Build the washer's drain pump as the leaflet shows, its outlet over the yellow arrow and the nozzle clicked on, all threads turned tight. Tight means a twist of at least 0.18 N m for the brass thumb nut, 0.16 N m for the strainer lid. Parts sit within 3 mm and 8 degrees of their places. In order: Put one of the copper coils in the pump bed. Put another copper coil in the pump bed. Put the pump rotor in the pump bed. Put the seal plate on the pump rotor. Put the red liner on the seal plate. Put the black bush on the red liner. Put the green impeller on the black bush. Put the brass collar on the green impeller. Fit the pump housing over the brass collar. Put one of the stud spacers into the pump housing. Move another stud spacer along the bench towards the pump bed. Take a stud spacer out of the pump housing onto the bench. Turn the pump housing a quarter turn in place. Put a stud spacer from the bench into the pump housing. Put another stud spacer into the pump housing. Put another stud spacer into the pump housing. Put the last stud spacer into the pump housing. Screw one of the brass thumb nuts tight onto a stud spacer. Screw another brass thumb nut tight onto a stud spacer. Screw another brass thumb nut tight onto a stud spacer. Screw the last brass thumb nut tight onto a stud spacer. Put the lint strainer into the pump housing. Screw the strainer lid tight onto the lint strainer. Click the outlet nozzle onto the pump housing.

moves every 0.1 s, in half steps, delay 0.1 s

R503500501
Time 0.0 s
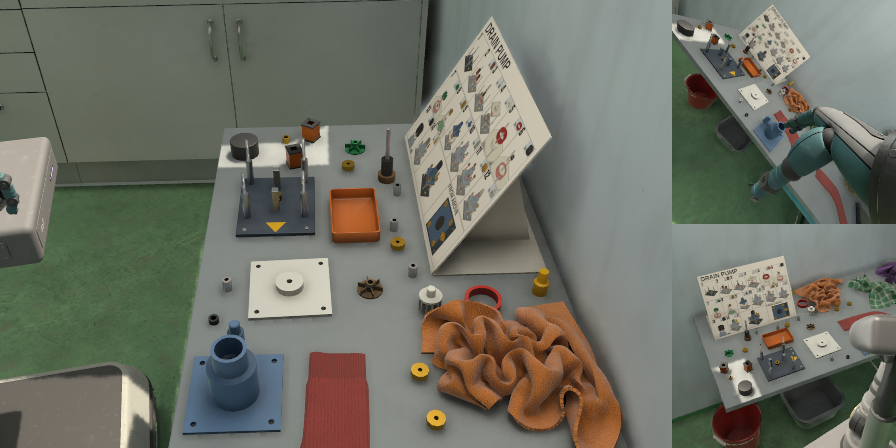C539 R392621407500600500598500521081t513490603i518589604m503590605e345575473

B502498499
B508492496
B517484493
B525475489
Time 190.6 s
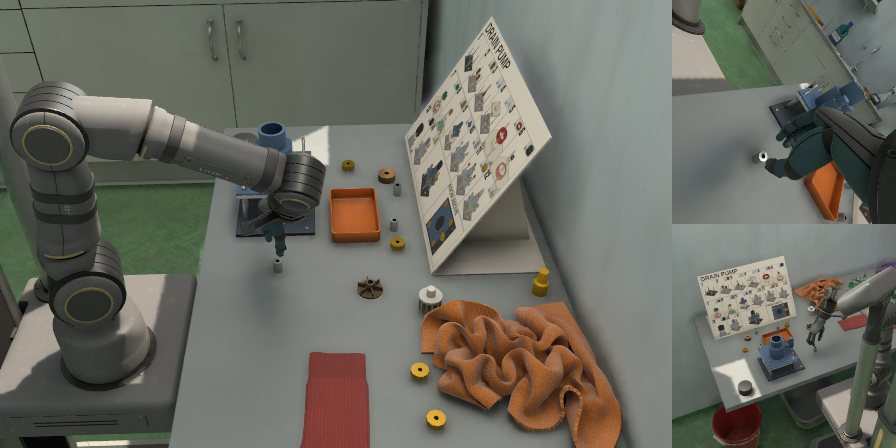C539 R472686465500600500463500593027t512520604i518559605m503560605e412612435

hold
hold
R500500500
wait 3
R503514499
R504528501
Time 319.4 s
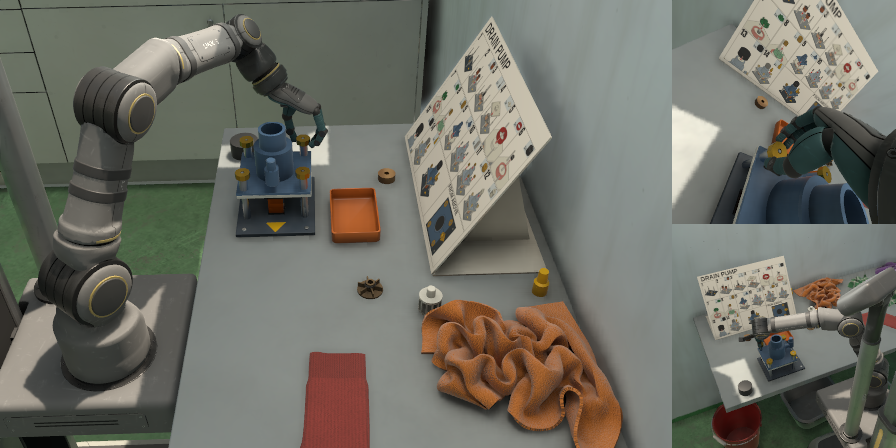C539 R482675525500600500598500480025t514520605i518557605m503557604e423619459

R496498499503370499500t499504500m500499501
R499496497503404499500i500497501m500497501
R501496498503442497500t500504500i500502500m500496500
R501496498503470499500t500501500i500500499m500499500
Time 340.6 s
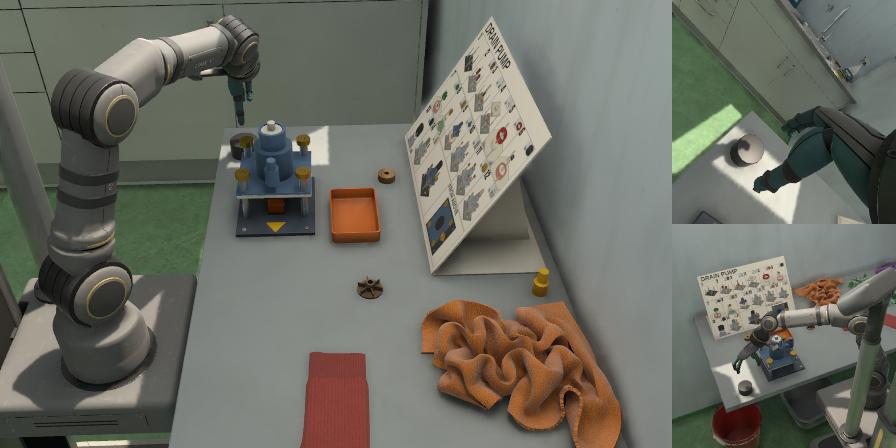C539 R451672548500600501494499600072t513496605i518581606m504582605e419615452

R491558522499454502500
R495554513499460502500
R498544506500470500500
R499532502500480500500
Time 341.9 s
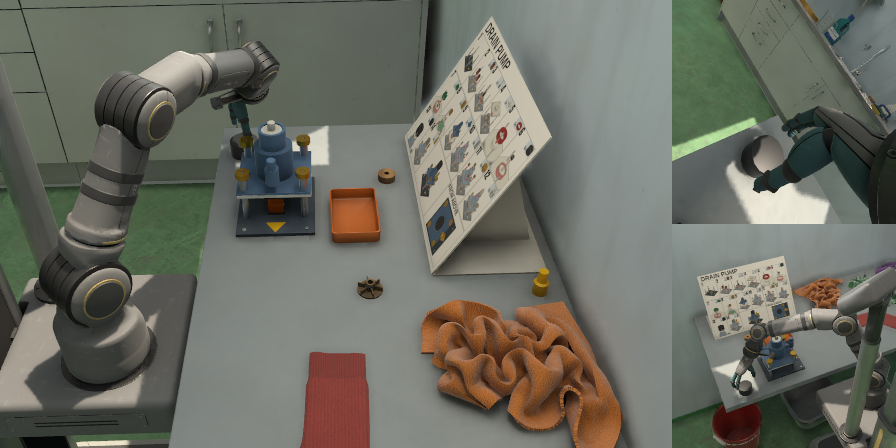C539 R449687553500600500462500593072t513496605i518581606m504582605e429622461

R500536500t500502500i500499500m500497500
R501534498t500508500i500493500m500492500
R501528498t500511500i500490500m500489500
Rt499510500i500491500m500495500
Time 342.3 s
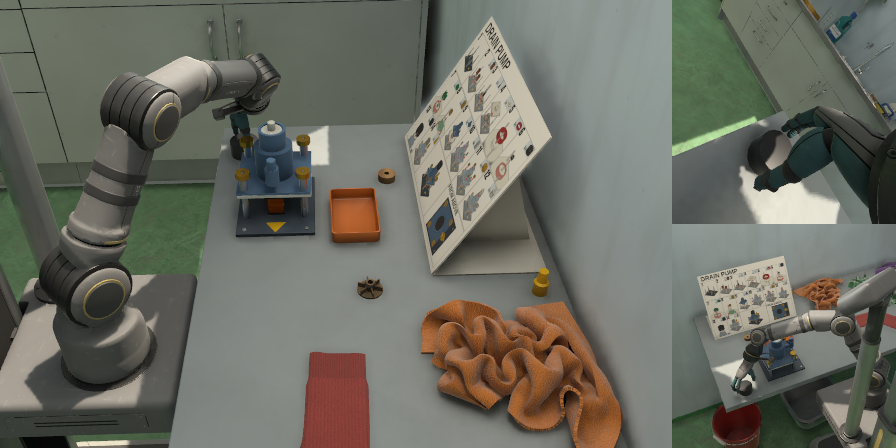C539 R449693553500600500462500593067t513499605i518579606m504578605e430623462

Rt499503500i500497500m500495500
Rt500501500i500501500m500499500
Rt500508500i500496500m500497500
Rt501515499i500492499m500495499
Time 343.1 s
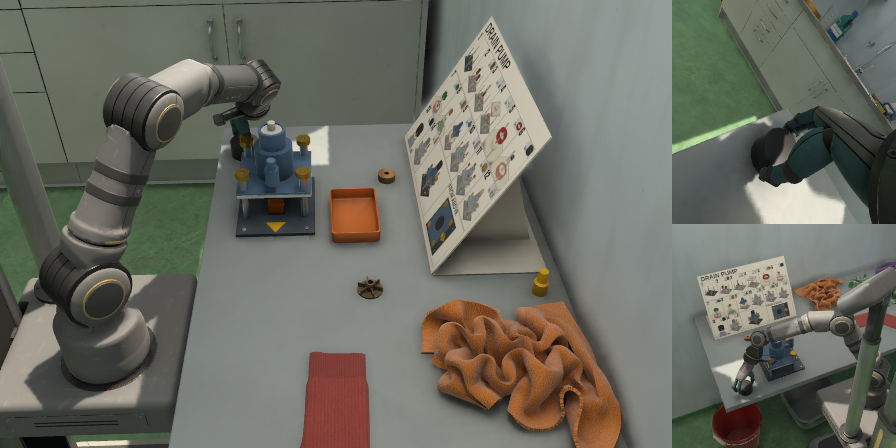C539 R449695553500600500462500593051t513507605i518571605m504571605e431623463

hold
R501482498
R501462498
R501434498
R501414496
R506394490
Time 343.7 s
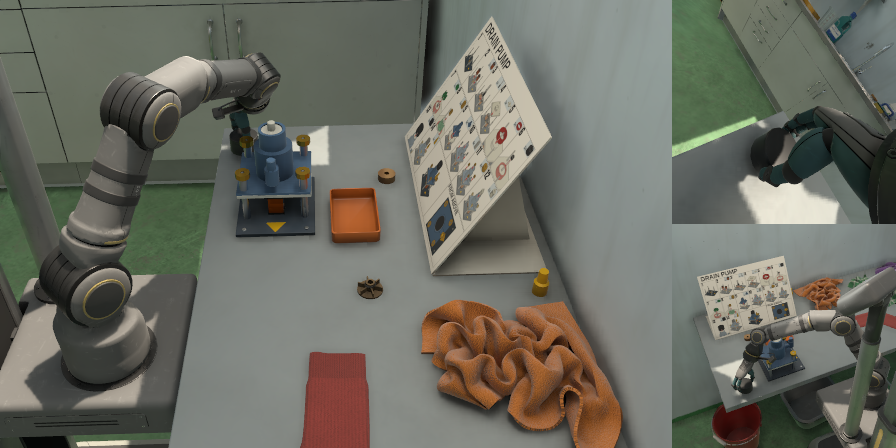C539 R449690553500600500462500593051t513507605i518571605m504571605e430623462

R510382480500498500500
R520382461500488500500
R528392440500478500500
R536408420500468500500
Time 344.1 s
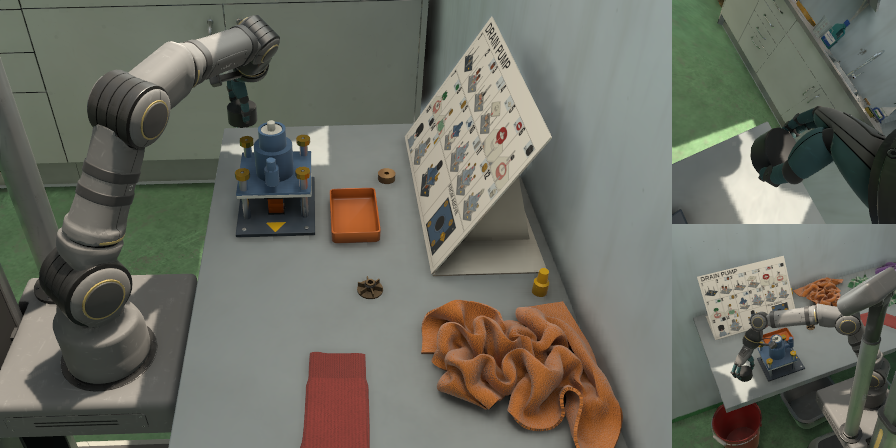C539 R450672551500600500461500592051t513507605i518571605m504571605e427620458

R543420407500464500500
R546428400500462500500
R548432396500462500500
R548434394499464502500
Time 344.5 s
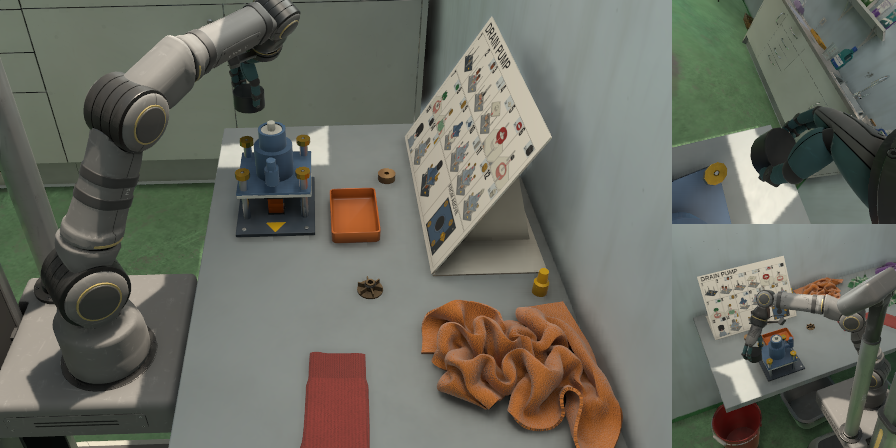C539 R457657536500600500444500583051t513507605i518571605m504571605e428619454

R548438396497464501500
R545452404497464501500
R540472417500466500500
R529500438500476500500
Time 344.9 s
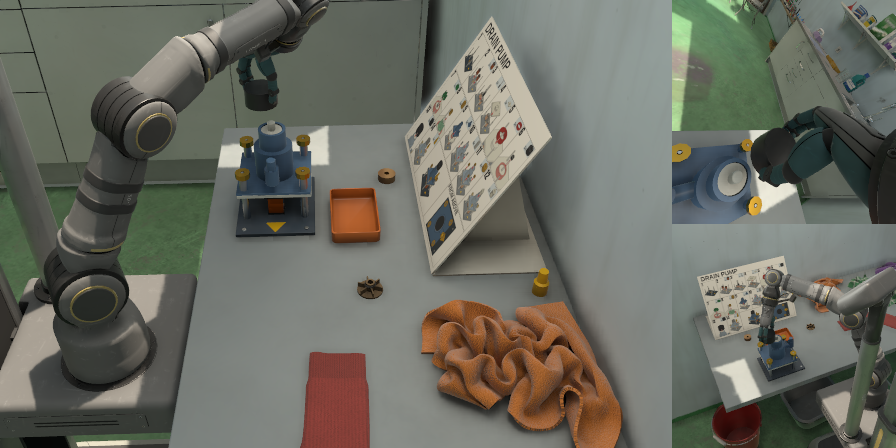C539 R465647519500600500428500570051t513507605i518571605m504571605e431619451

R517520462
R507526481
R503522493
R503514497
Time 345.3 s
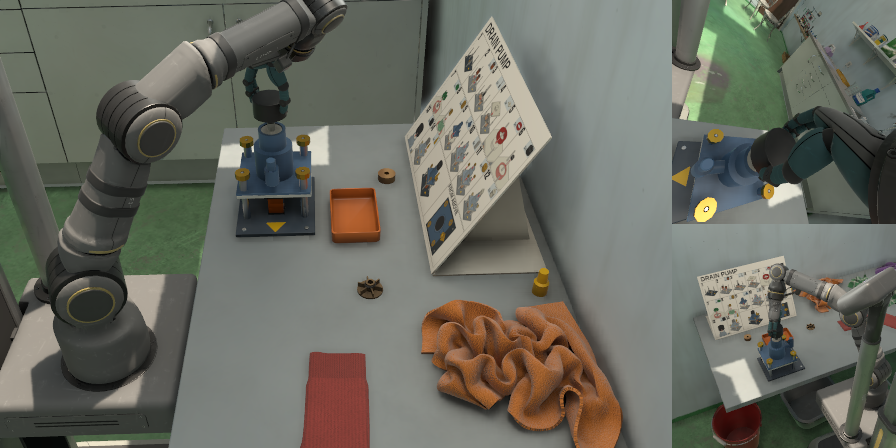C539 R468648511500600500421500562051t513507605i518571605m504571605e433619449

R503508499
R501504498
hold
hold
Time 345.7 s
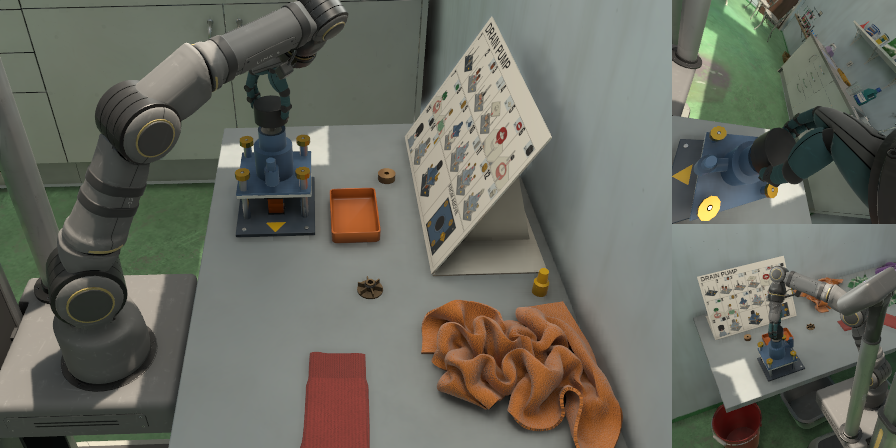C539 R469650511500600500421500562051t513507605i518571605m504571605e433619449

hold
R501506498
R500514500499500497500
R498518499500500496500
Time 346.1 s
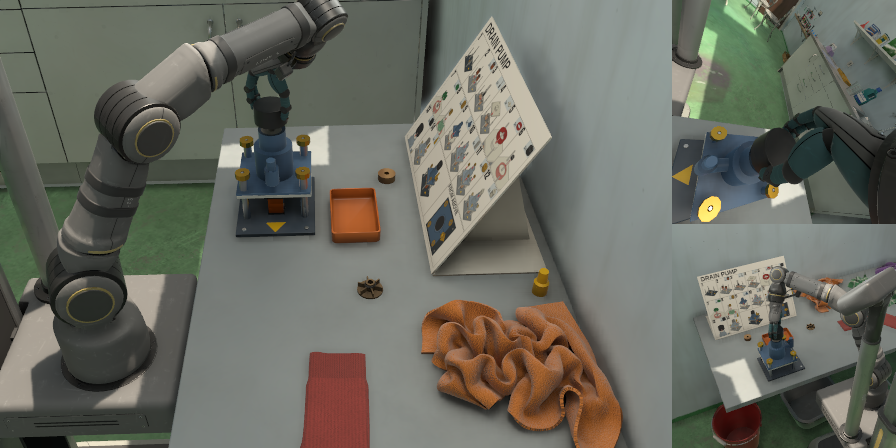C539 R469651511500600500421500562051t513507605i518571605m504571605e432619449

R498518499
R498514499501500496500
R500512500
R501510498
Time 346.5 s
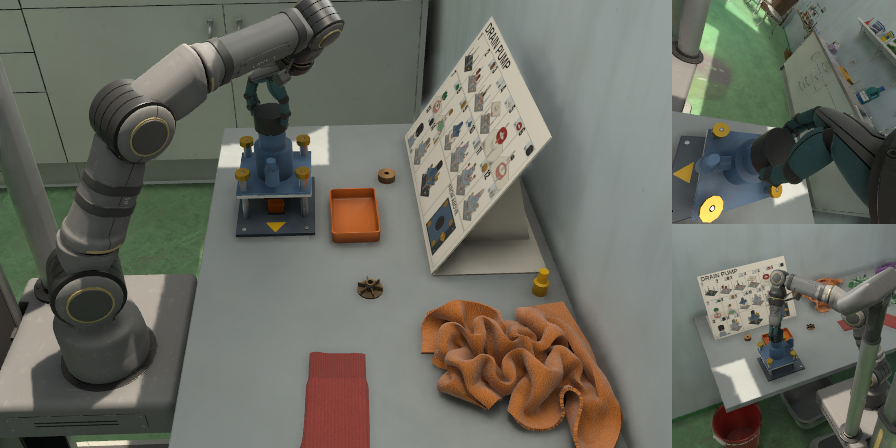C539 R468654511502600500421502562051t513507605i518571605m504571605e431618448

R501510498
R501510498
R501508498500506500500
R501506498500544500500
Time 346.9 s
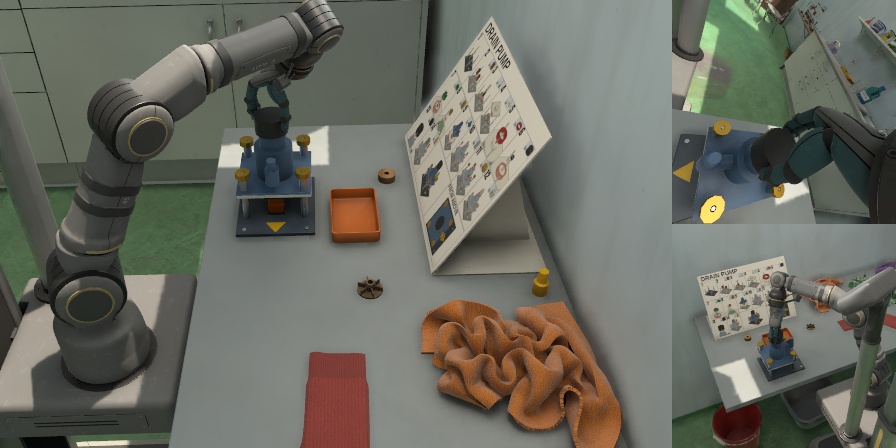C539 R468656512503600500421502562051t513507605i518571605m504571605e431618448

R501502498500588500500
R501500498500620500500t502517498i498490499
R501500498501634503500
R501500498501636503500
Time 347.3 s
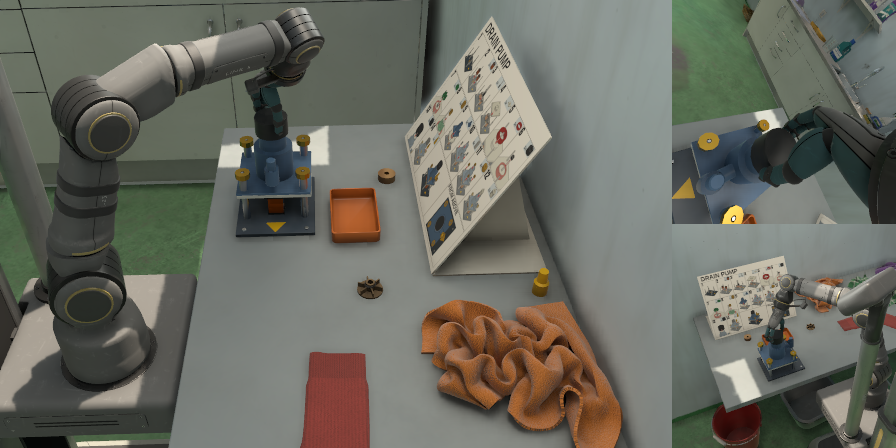C539 R468657512502600499459502591051t513507604i517571605m503571605e421614443

R501500498502638501500
R501500498500638500500
R501500498501638498500
R500500500503636499500
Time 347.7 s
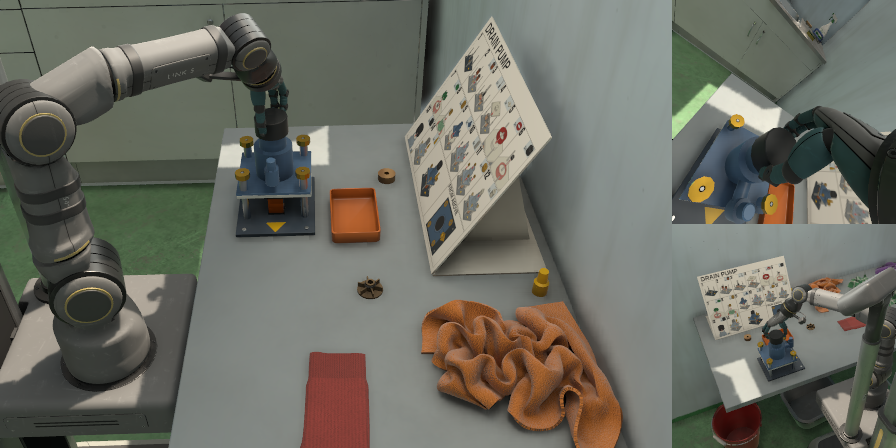C539 R468657512500600498538502593051t514508604i517572605m503571605e403612437

R500500500503636499500
R500500500501636498500e493502527
R500500500501632498500t500512499i500491500m501494499
R502498501501598498500t500504500i500497500m500498500
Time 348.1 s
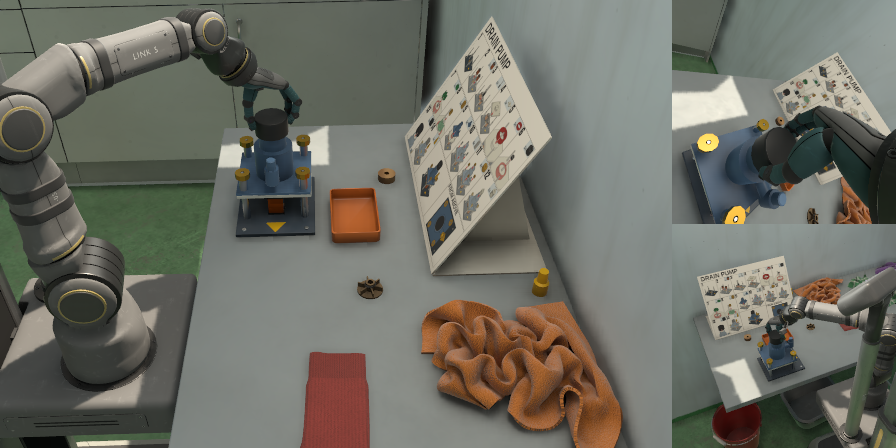C539 R468657512499600499592501538051t514508604i517572605m503572605e395613438

R503496499501558498500t500499500i500501500m500500501
R503496499501524498500t501499500m500501500
R501498498t501498500i500502500m500502500
Rt501498500i500502500m500502500
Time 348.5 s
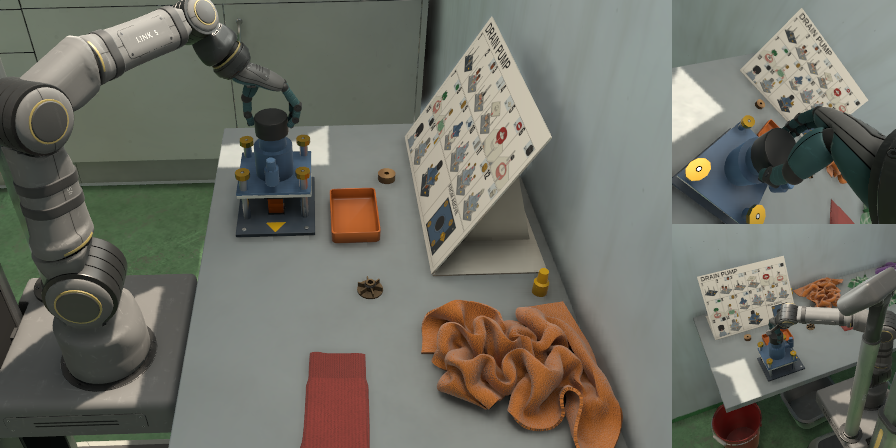C539 R468656512500600500600500504055t513506604i517574605m503573605e401612441

Rt500495500i500504500m500504500
Ri500503500m500503500
Rt499497500
R501500498499476502500t499499500i501500500
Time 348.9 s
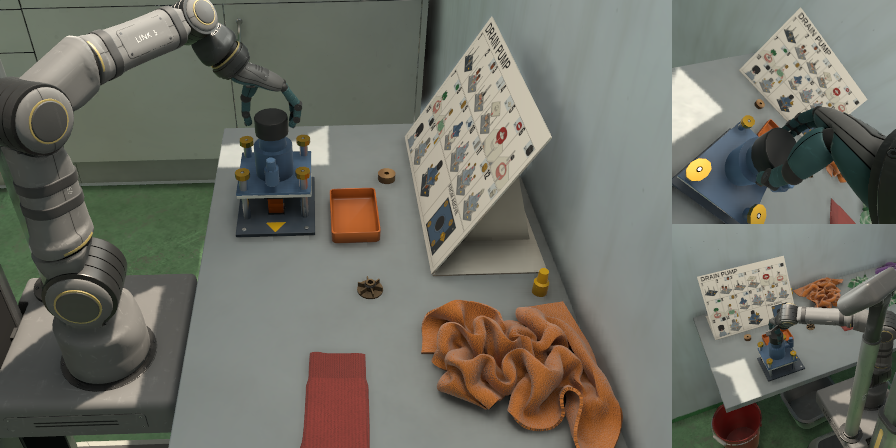C539 R468657512500600500600500504063t514502604i517577605m503577605e401612441

R499500497499434502500t499500500
R500500496499394502500
R500496494503372499500
R503496493503366499500
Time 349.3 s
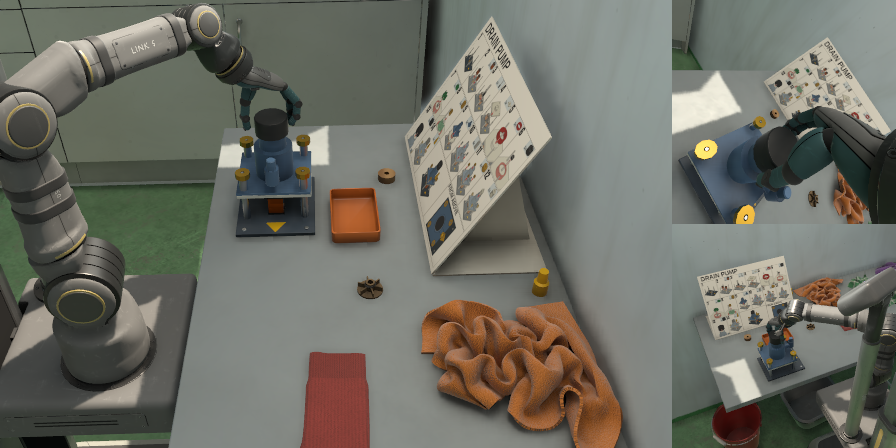C539 R468657512499600499591502542063t513501604i518577605m503577605e396613439

R505496493503364499500
R504498495501362498500
R504500495503362499500
R503500497503360499500
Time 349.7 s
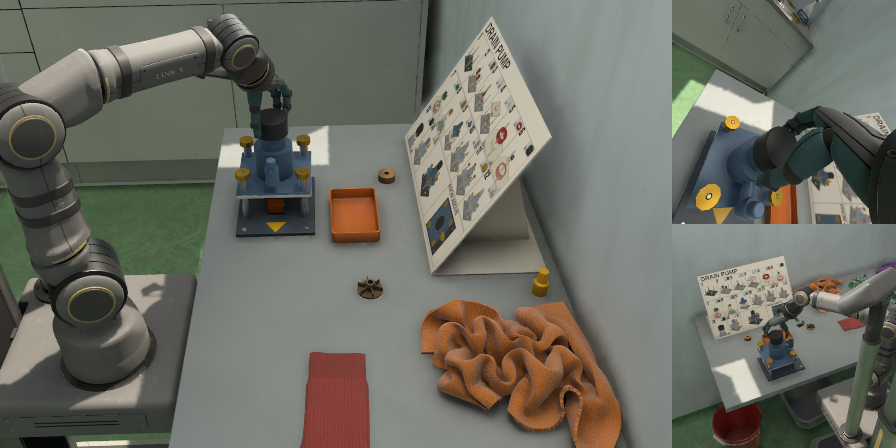C539 R468657511500600499534501594064t513501604i518577605m503577605e401612435

R505500498502362501500
R505500498502362501500
R505500498502362501500
R504500495502384501500t500505500i500493500m500495500
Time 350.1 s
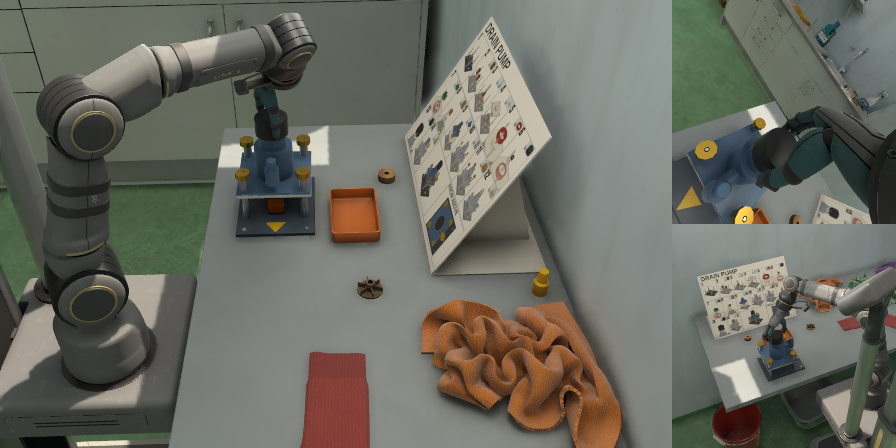C539 R468657511500600500456500590064t513501604i518577605m503577605e417613442

R503500497500422500500
R501500496500486500500t500505500i500494500m500495500
R499500497500552500500t500501500i500498500m501500500
R500498496500604500500t500504500i500496500m500499499
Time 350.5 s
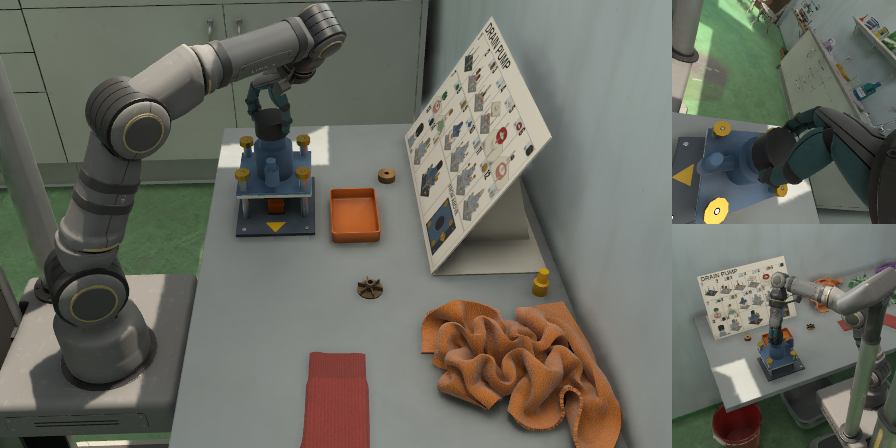C539 R469657511500600500425500567055t513506604i518573605m503574605e429618449

R499498497500630500500t500510500i499492500m500497499
R501500498500638500500t501516499i499488500m500494499
R501500498500640500500
R501500498500638500500t501516498i499486499m500492499
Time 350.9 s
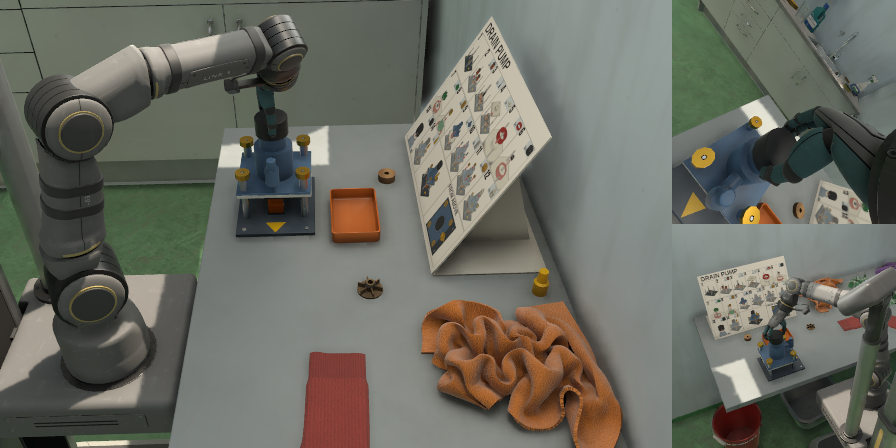C539 R468657511500600499488501599051t513509605i518572605m504574605e414612440

R503500499501638498500
R503500499501638498500t500515498
R503500499501638498500m500492500
R503500499501638498500
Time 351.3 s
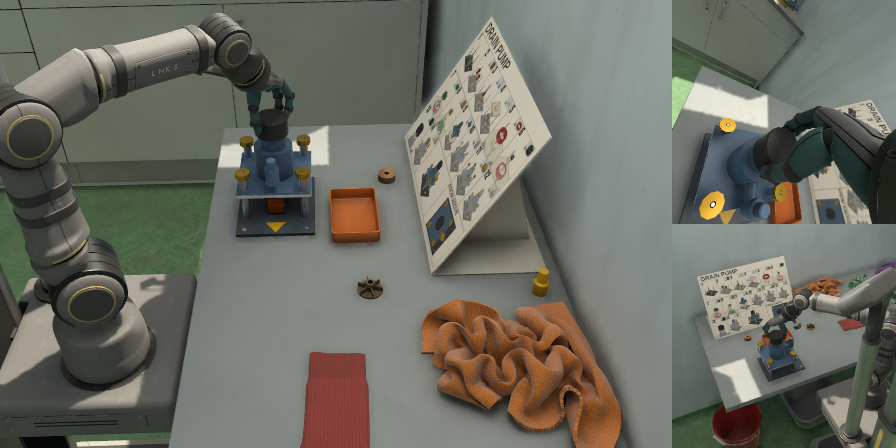C539 R468657512499600499563502578051t513509605i518572605m503573605e400612435

R503500499501638498500
R505500498501618496500t500507500i499493500m500496500
R504498495501580496500t501500500i500500501m500500499
R502500494501518498500t500499500i500501500m500501500
